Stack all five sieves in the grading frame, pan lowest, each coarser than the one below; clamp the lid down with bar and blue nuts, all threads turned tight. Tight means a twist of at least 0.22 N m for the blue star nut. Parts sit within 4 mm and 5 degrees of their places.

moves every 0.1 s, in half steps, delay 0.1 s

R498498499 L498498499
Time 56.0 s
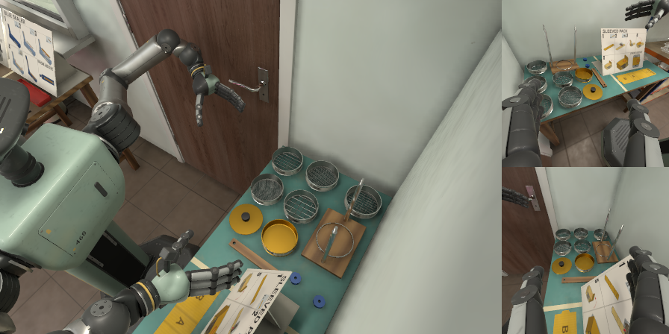C555 R466663308561545565576488437126t500425645i523574647m500574647r477574647e387667208 L463678429542543420412496452126t500576645i523426647m500426647r477426647e362676476

B501505500
B505518500
R498500503 B508531500
B510539500
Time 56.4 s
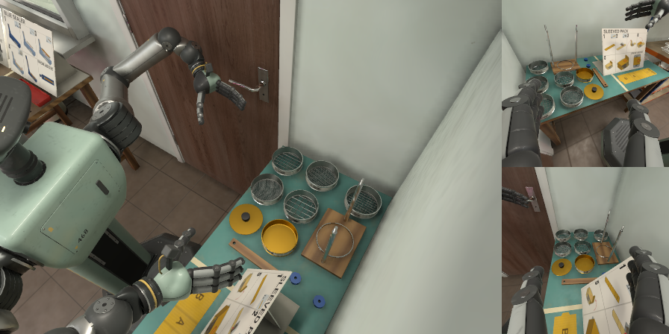C555 R468663310561544565576488437126t500425645i523574647m500574647r477574647e389667210 L465677432542543420413497452126t500576645i523426647m500426647r477426647e364676478

B509536500
B506523500
hold
hold
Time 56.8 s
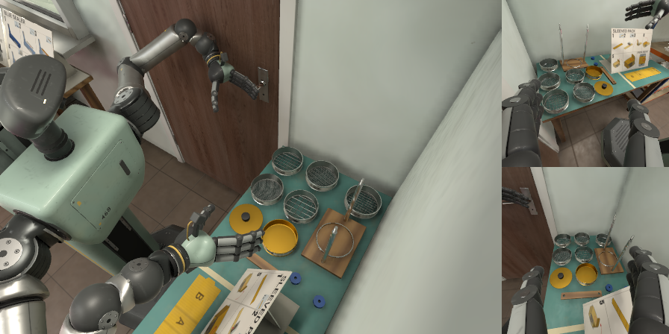C555 R478663325561546565577488437126t500425645i523574647m500574647r477574647e397667222 L475679446542542420412495452126t500576645i523426647m500426647r477426647e373676491

hold
L499500502
hold
hold
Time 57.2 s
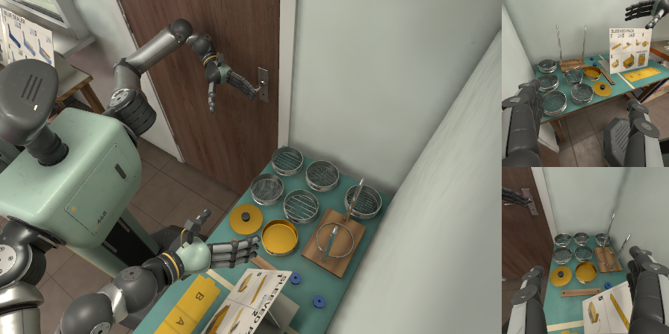C555 R476663322561545565576488437126t500425645i523574647m500574647r477574647e396667222 L473678443542543420413496452126t500576645i523426647m500426647r477426647e372676490

hold
hold
hold
hold
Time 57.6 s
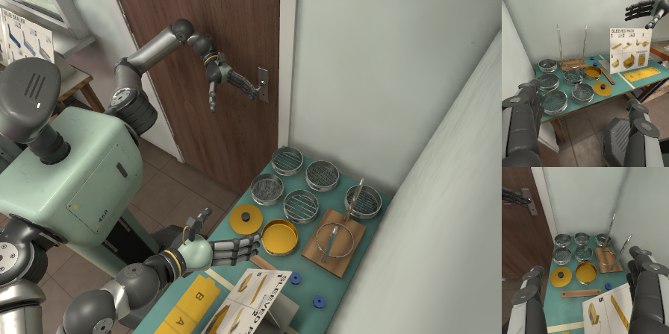C555 R476663322561545565576488437126t500425645i523574647m500574647r477574647e397667222 L473678444542543420412496452126t500576645i523426647m500426647r477426647e372676490

L498496499t500497500i500503500m500503500r500503500
L498492499t500493500i500507500m500507500r500506500
Lt500490500i500510500m500510500r500509500
Lt500489500i500510500m500510500r500510500
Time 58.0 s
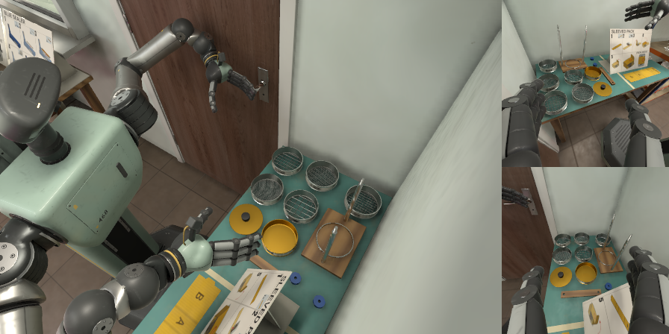C555 R476663323561545565576488437126t500425645i523574647m500574647r477574647e397667222 L473677444542543420412496452122t500571645i523431647m500431647r477431647e373676490

L496496500t500490500i500510500m500510500r500511500
Lt500492500i500510500m500510500r500511500
L498498499t500494500i500511500m500511500r500511500
R498496499 L498498499t500494500i500511500m500511500r500511500
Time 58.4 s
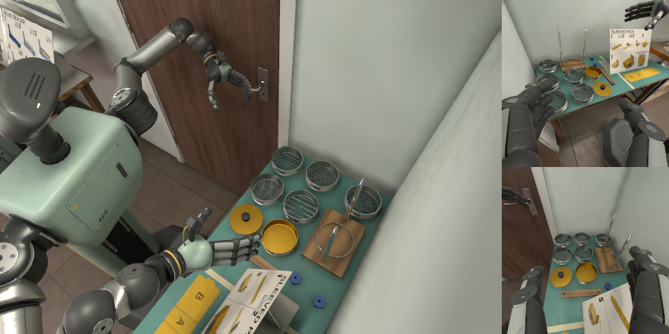C555 R476663322561545565576488437126t500425645i523574647m500574647r477574647e397667222 L473677444542543420413496452098t500560646i523444647m500444647r477444647e372675490

R498492499e500494500 L498492499t500494500i500511500m500511500r500511500e502494501
R497484498e500486500 L498484499t500493500i500511500m500511500r500511500e500484500
R497476498e500476500 L497474498t500492499i500511500m500511500r500511500e500476500
R496468500e500468500 L496468500t500491499i500512500m500512500r500511500e500468500
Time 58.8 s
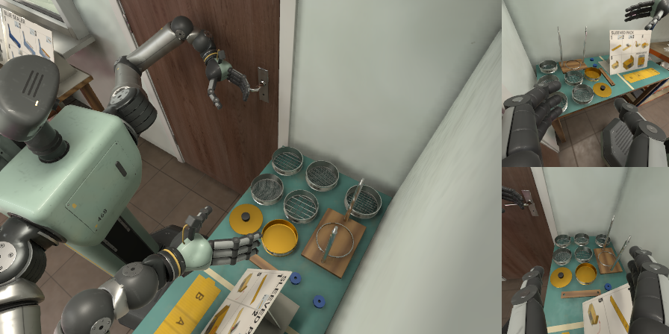C555 R476661322561545565576488437126t500425645i523574647m500574647r477574647e397666222 L473675444542543420412496452079t500554646i523457647m500457647r477457647e373674491

R498460499e500462500 L496460500t500490500i500512500m500512500r500512500e500462500
R498454499e502458501 L498454499t500490500i500512500m500512500r500512500e502458501
R497448498e504454500 L498448499t500490500i500512500m500512500r500512500e505456503
R497450498e504454500 L498450499t500490500i500512500m500512500r500512500e503458502
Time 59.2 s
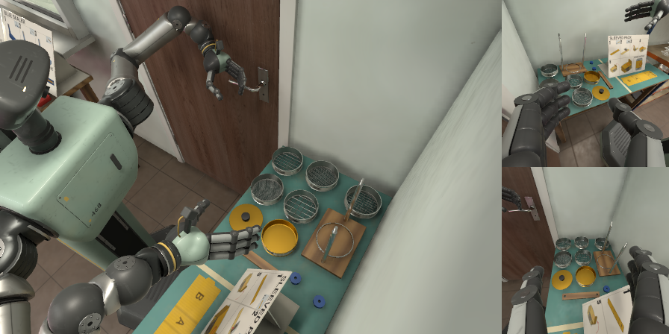C555 R476652322561545565576488437126t500425645i523574647m500574647r477574647e397657222 L473666444542543420413496452055t500543645i523471647m500471647r477471647e373666491

R497460501e502462501 L497460498t500489500i500511500m500511500r500511500e502464501
R497464501e500464500 L497462498t500488500i500506500m500506500r500506500e500464500
R497464498e500464500 L497462498t500488500i500504500m500504500r500504500e500462500
R497462498e500464500 L497460498t500487500e502462501
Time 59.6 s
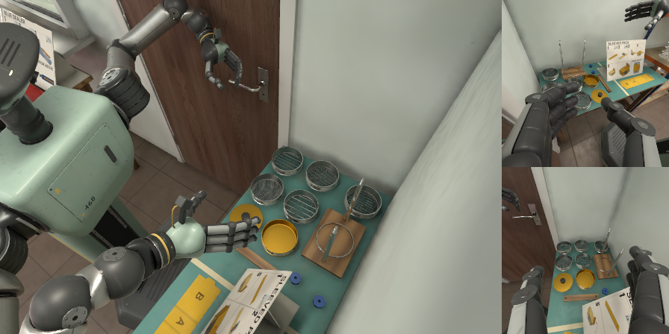C555 R476643323561545565576488437126t500425645i523574647m500574647r477574647e398648222 L473657444542543420413496452032t500532645i523482647m500482647r477482647e373657491

R497460498e500462500 L498458499e502462501
R498464499e500466500 L497464501t500495498i500504499m500504499r500504499e500466500
R498464499e500466500 L497464501t500489496i500507498m500507498r500507498e500466500
R496466500e500468500 L497466498t500484493i500510496m500510496r500510496e500466500
